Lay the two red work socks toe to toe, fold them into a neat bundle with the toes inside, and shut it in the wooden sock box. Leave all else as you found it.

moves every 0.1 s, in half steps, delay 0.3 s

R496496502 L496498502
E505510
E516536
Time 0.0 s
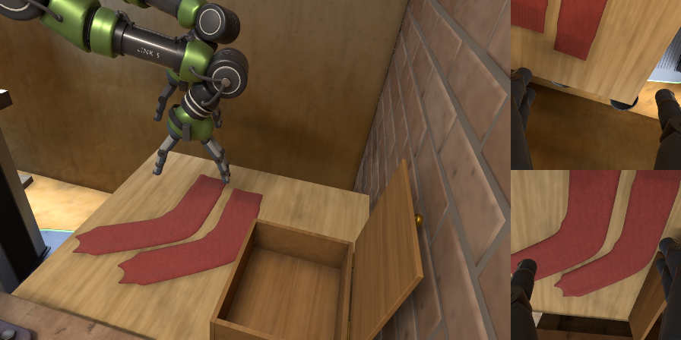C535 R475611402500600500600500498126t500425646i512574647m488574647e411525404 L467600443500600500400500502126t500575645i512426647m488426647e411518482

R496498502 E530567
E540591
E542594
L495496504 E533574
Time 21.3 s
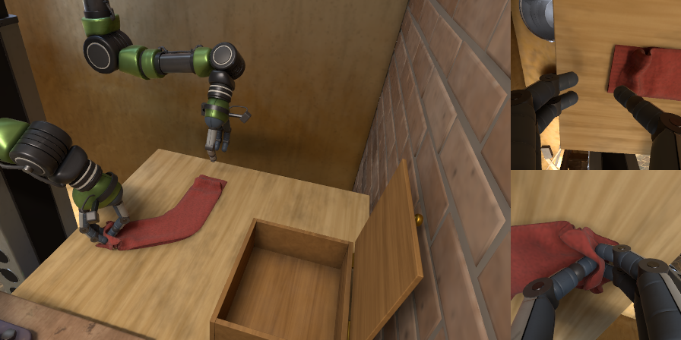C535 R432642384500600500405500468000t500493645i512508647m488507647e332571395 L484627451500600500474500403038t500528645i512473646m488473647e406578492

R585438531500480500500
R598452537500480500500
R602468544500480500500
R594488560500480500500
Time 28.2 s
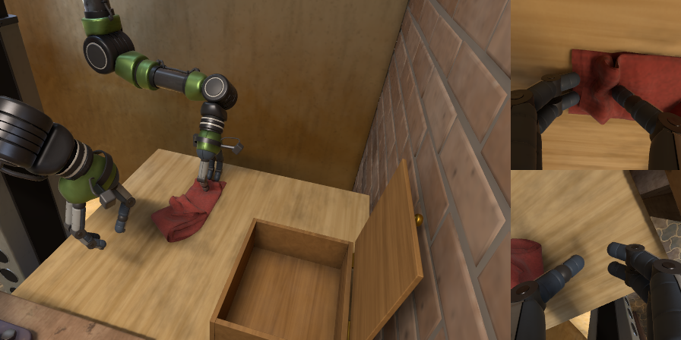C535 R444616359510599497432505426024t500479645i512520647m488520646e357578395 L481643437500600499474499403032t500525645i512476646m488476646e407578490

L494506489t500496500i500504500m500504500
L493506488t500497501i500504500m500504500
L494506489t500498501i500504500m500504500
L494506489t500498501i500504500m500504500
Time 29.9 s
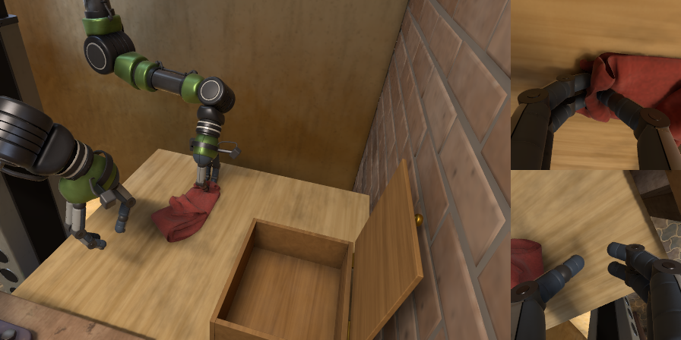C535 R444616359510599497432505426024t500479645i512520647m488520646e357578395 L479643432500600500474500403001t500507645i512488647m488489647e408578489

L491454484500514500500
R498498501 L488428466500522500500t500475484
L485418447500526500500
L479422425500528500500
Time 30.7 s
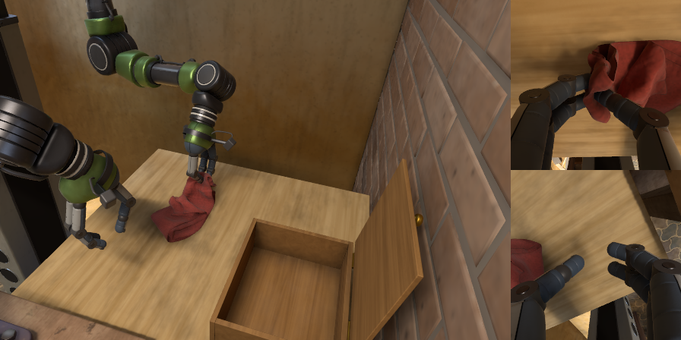C535 R444616359510599497432505426024t500479645i512520647m488520646e357578395 L476629421501600500459501409000t500505643i512490646m488490646e411577486

L441518414500536500500
L445540437500534500500
L458552457497530499500
L473556476498526501500
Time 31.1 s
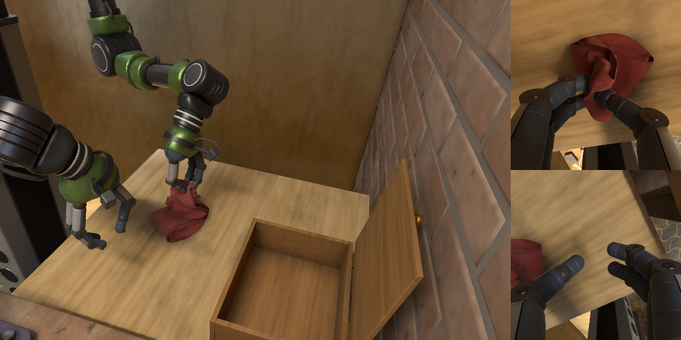C535 R445616359510599497432505426024t500479645i512520647m488520646e357578395 L469624403500600501443500418000t500505643i512490646m488490646e416575477

L483552486498522501500
L492534493
hold
L498504501
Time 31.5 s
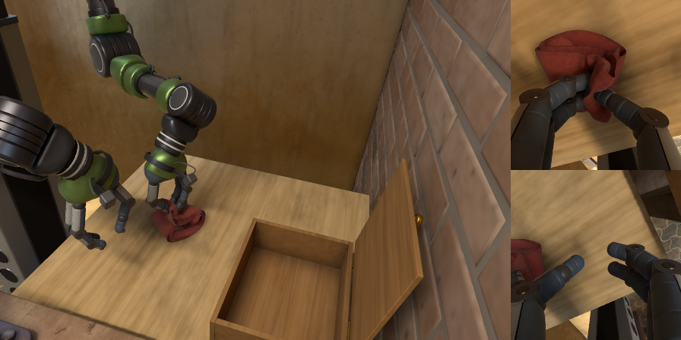C535 R444616359510599497432505426024t500479645i512520647m488520646e356578395 L462633396500600501429500429000t500505643i512490646m488490646e417574473

hold
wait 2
Rt500493500i500507500m500507500 Lt500477486i500522489m500522489
Rt500485500i500515500m500515500 Lt500489493i500512494m500512494
Rt500478500i500522500m500523500 Lt500507500i500498499m500497499
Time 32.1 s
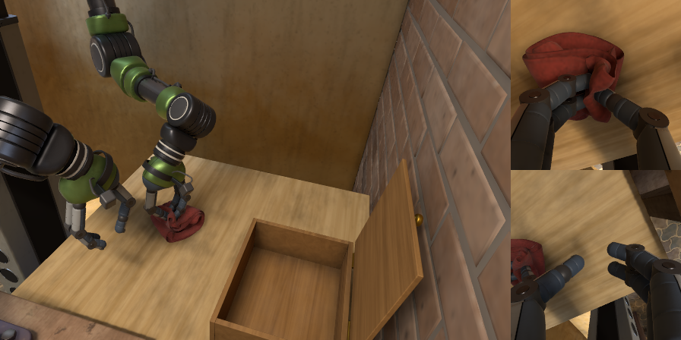C535 R444616359510599497432505426024t500479645i512520647m488520646e357578395 L462636395500600500426500432000t500505643i512490646m488490646e418574471

Rt500474500i500526500m500526500 Lt500516502i500491500m500490500
Rt500473500i500527500m500527500 Lt500517503i500489501m500489501
Rt500475500i500527499m500523500 Lt500513502i500491501m500489501
Rt500481499i500520499m500520499 Lt500504501i500496501m500492501
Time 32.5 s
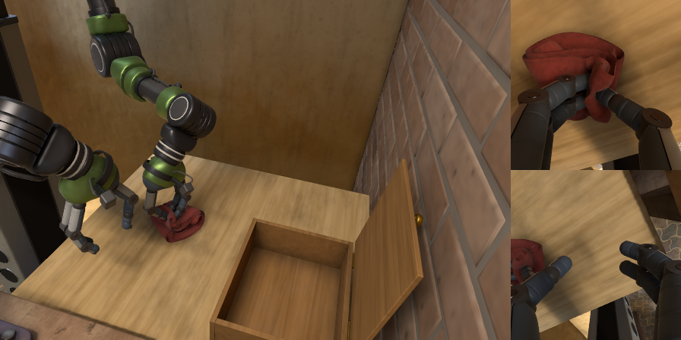C535 R444616359510599497432505426059t500461646i512537647m488537647e357578395 L462636395500600500426500432003t500509643i512489646m488489646e418574471

Li500499500
Lt500498500m500497500
Rt500498500m500502500 Li500501500
Lm500499500
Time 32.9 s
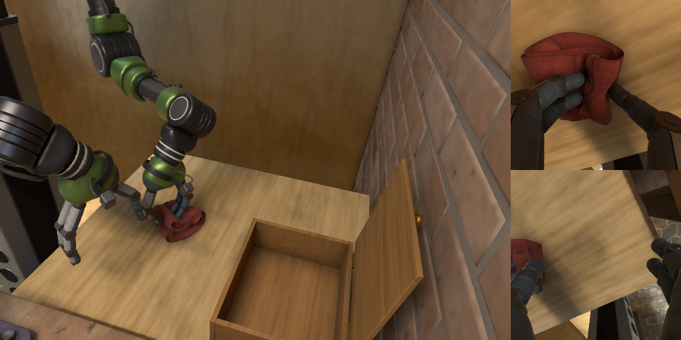C535 R444616359510599497432505426118t500432646i512568647m488566647e357578395 L462636395500600500426500432027t500523646i512479647m488478647e418574471

Lm500501500
L499498503
L502498504m500502501
L503498505
L504496507m500502500
L504496507
L504496507
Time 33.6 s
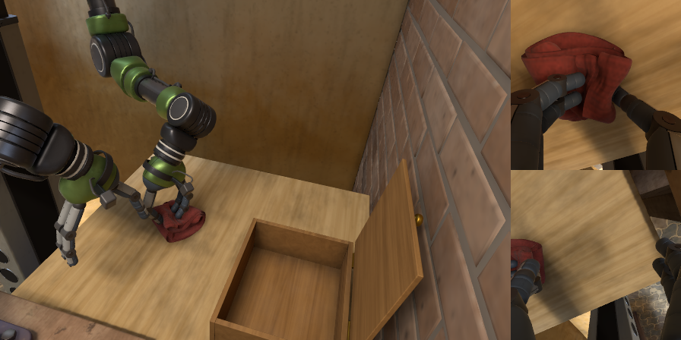C535 R444616359510599497432505426124t500429645i512570647m488570647e357578395 L462636395500600500426500432025t500521646i512480647m488478647e418574471

L504496507
L506494506
L507494508
L506492506
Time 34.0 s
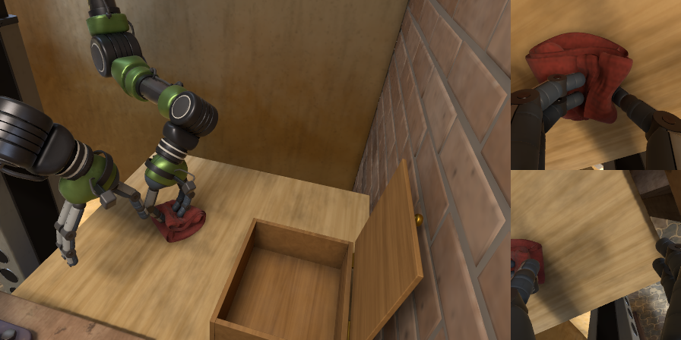C535 R444616359510599497432505426124t500429645i512570647m488570647e357578395 L463636396500600500426500432024t500521646i512480647m488480647e418574472

L503480505
L500448504
L502422512499498498500
L511412533498494496500
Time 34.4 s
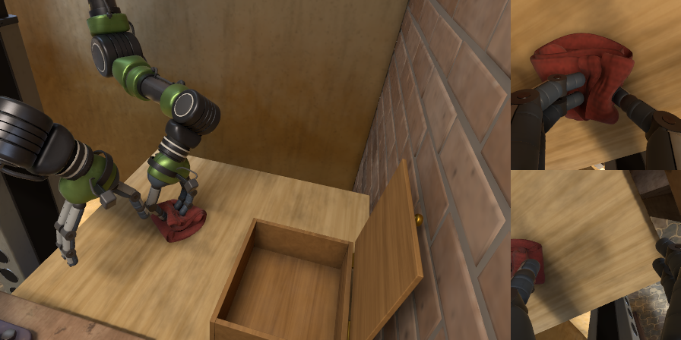C535 R444616359510599497432505426124t500429645i512570647m488570647e357578395 L464635397500600500426500432024t500521646i512480647m488480647e418574472

R505500513 L520428562497486495500
R522502545502502504500 L531456590496478493500
R538504577501504506500 L537480610496472493500
R550504596501506506500 L541494621495470491500
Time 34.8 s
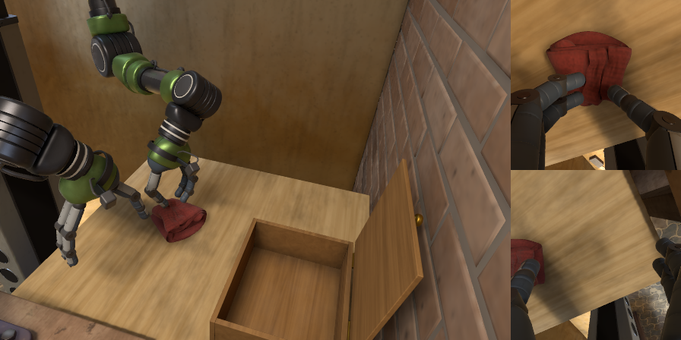C535 R444616359510599497432505426124t500429645i512570647m488570647e357578395 L465625399501600500427500432024t500521646i512480647m488480647e418574473

R553506601501506506500 L542500623495468491500
R553506601503506505500 L542502623495468491500
R551506602503506505500 L541502621495468491500
R550506600503506505500 L543500620497468490500
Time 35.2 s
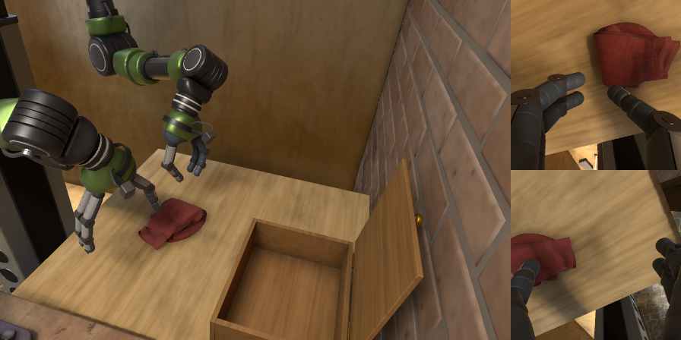C535 R450617369507600498431503428124t500429645i512570647m488570647e356578393 L471619415505600497438501422024t500521646i512480647m488480647e412577483

R550506600503506505500 L543500620496468489500
R550506600503506505500 L544500622496468489500
R545506590505504504500 L536500608497472490500
R530502559 L522500570
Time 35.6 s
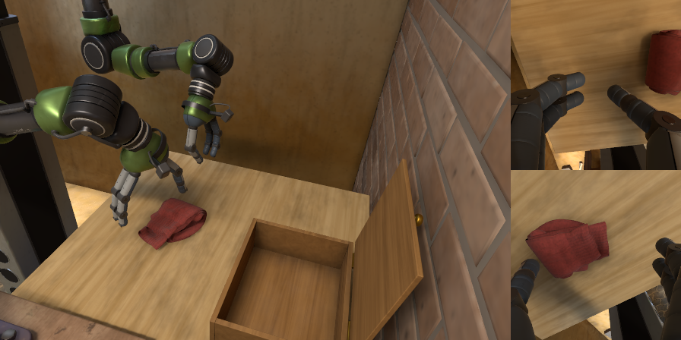C535 R459618386503600498428501430124t500429645i512570647m488570647e361578389 L479619436510599495454500411024t500521646i512480647m488480647e404578491

hold
hold
hold
L497498499500500500500
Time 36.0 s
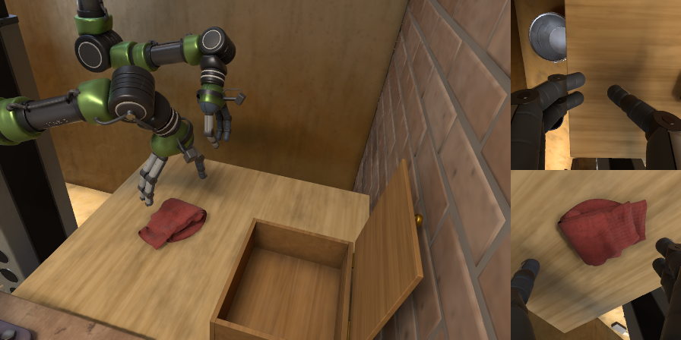C535 R467619401500600500426500432124t500429645i512570647m488570647e369579388 L486619454516599495469500405024t500521646i512480647m488480647e399579494

hold
hold
hold
R497498499
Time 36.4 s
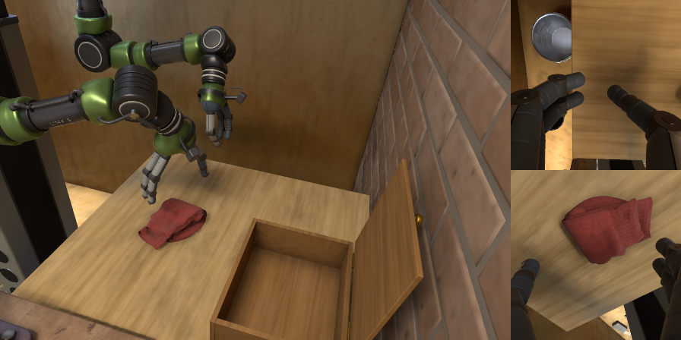C535 R467619402500600500426500432124t500429645i512570647m488570647e369579388 L486619455517598495470501405024t500521646i512480647m488480647e399579494

hold
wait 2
R489520492500486500500t500498500i500502500m500503500 Lt500502500i500498500m500498500
R478540485500472500500t500496500i500504500m500504500 Lt500510500i500489500m500490500
R473566480500462500500 Lt500519500i500481500m500481500
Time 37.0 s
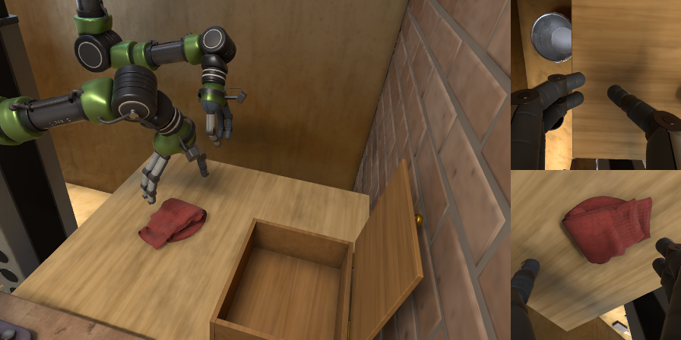C535 R467619402500600500426500432124t500429645i512570647m488570647e369579388 L486619455517598495470500405024t500521646i512480647m488480647e399579494

R474578482500464500500 Lt500520500i500480500m500480500
R483586489500476500500
R490586494
R495574498
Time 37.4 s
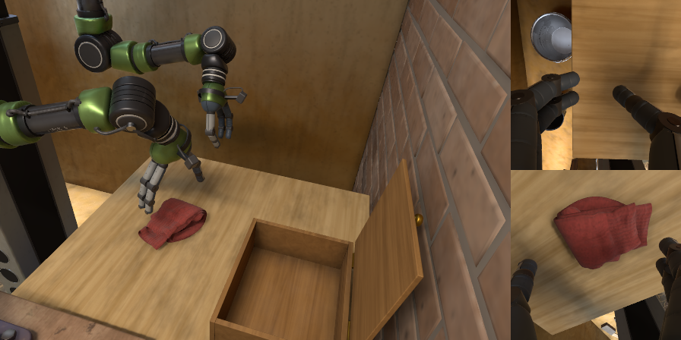C535 R465625400500600500435500424126t500425645i512574646m488574646e367579388 L486619455517598495470500405042t500531646i512471647m488471647e399579494

R497558499 L498500501
R498534501
hold
hold
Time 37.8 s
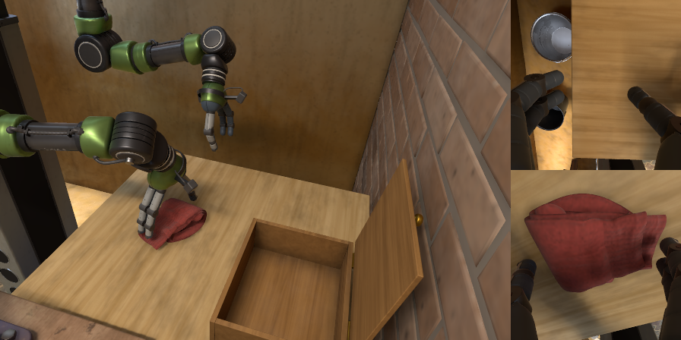C535 R463639399500600500444500417126t500425645i512574647m488574647e367579388 L486619455517598495470500405069t500544646i512458647m488458647e399579494

hold
hold
Ri500499500
hold
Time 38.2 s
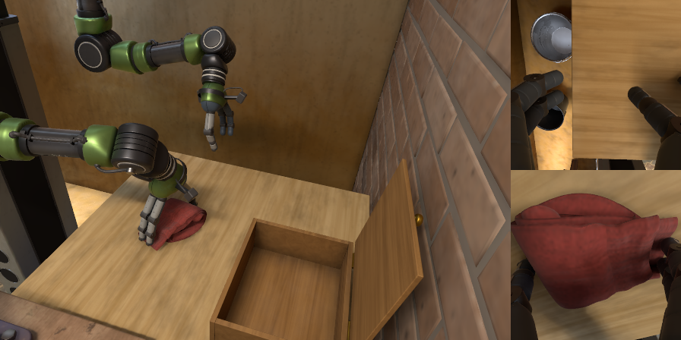C535 R463643399500600500444500417126t500425645i512575646m488575646e367579388 L486619455517598495470500405069t500544646i512458647m488458647e399579494

Ri500498501 L499498498
Rm500499501
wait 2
Rt500504500i500494500m500495500
Rt500512500i500487500m500487500
Rt500512500
Rt500511499i500487500m500488500
Rt500511499i500487500m500487500
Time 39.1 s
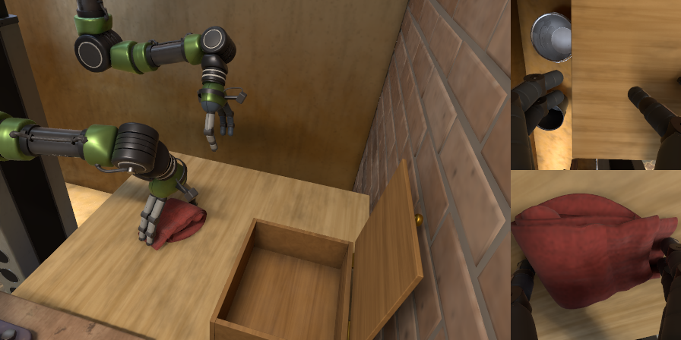C535 R463643399499600500444499417126t500426646i512573647m488574646e367579388 L486619455517598495470500405069t500544646i512458647m488458647e399579494

Rt500512500i500487500m500487500
Rt500513500i500486500m500487500
Rt500513500i500486500m500487500
Rt500512500i500487500m500487500
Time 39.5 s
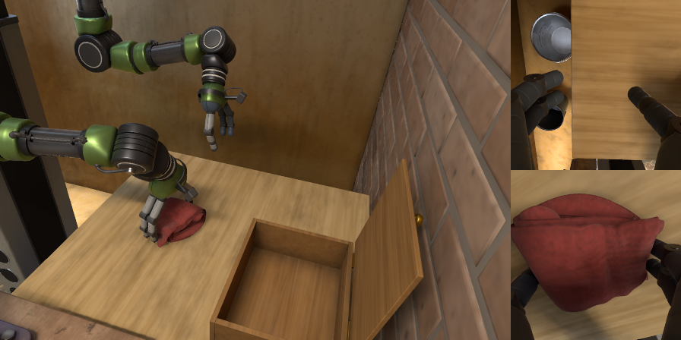C535 R463643399499600500444500417101t500441645i512559646m488560646e367579388 L486619455517598495470500405069t500544646i512458647m488458647e399579494

Rt500512501i500487501m500487501
Rt500512501i500487501m500487501
Rt500501500i500499500m500499500
Rt500513497i500490499m500490499 L500498500
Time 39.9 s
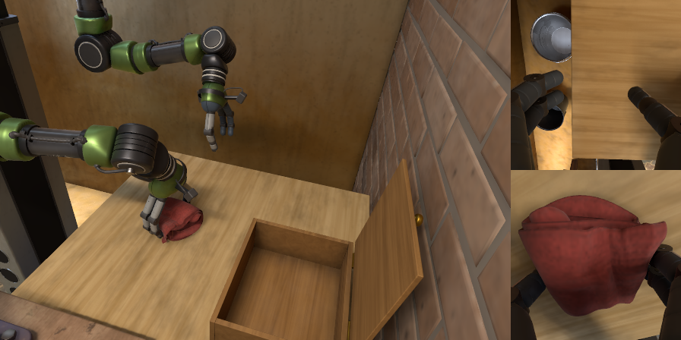C535 R463643399500600500444500417071t500456645i512544646m488545646e367579388 L486619455517598495470500405069t500544646i512458647m488458647e399579494

Rt500525492i500481496m500480496
Rt500532489i500474494m500474494
R500500500t500524491i500478494m500478494
R501498502t500511498i500487498m500488498
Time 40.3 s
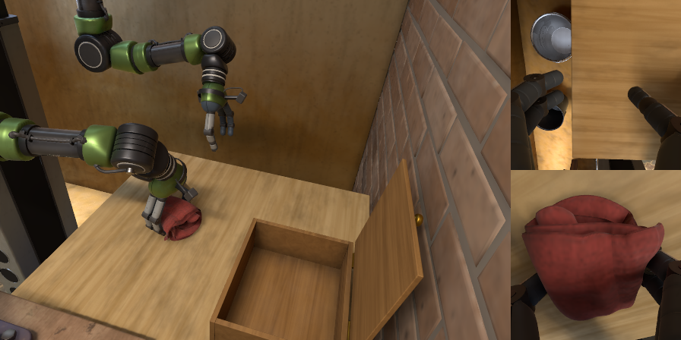C535 R463643399500600500444500417054t500465645i512535646m488537646e367579388 L486619455517598495470500405069t500544646i512458647m488458647e399579494

R502498504t500502502i500494500m500495501
R501500506t500499503i500497501m500499502
R502500508t500499502i500498500
R502500508t500499502i500498501m500500501
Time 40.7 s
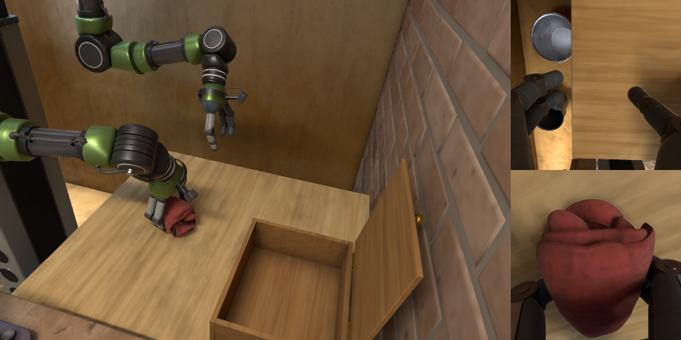C535 R463643399500600500444500417013t500488639i512517643m488517643e367579388 L486619455517599495470500405069t500544646i512458647m488458647e399579494

R504500507t500499501i500499500
R504500507t500499501i500499500m500500501
Rt500499501i500499500
R500502504t500499501m500501500
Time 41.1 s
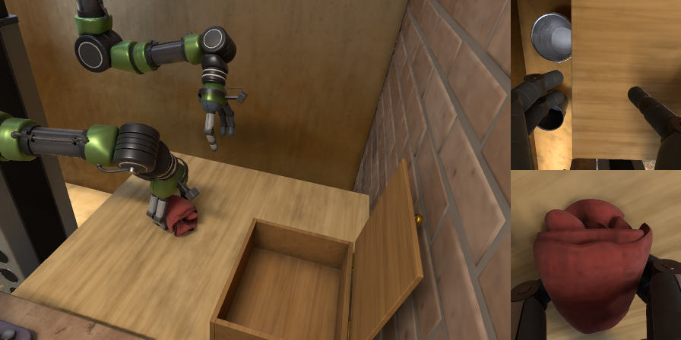C535 R463643400500600500444500417018t500484643i512519645m488518646e368579388 L486619455517598495470500405069t500544646i512458647m488458647e399579494

R500502504
Ri500499500
Rt500499500
hold
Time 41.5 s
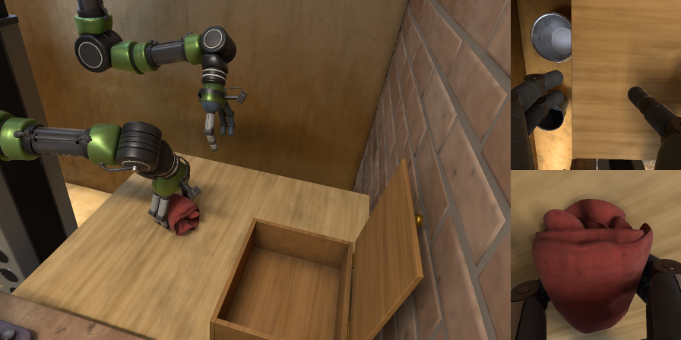C535 R464643400500600500444500417021t500481645i512519646m488520646e368579388 L486619455517598495470500405069t500544646i512458647m488458647e399579494

Ri500499500
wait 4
R498498501
R498478501
R498456501
R499432498i500499500
